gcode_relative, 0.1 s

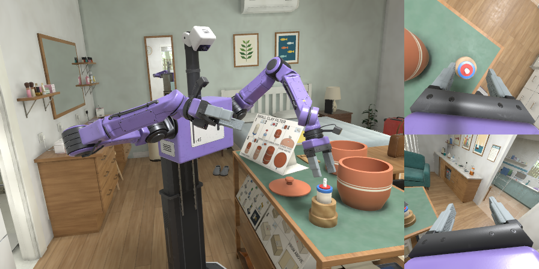R 512 -244 448, 96 23 -18, 29 -83 48, 78. L 596 136 202, 39 -12 -91, -17 -98 5, 72. Base. Camera 1015 -785 601, -74 63 -25, 66 75 -6

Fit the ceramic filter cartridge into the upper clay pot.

T2 G91 G1 X0.0 Y0.4 Z-9.2 A0.2 B-0.3 C-0.1 S72.0
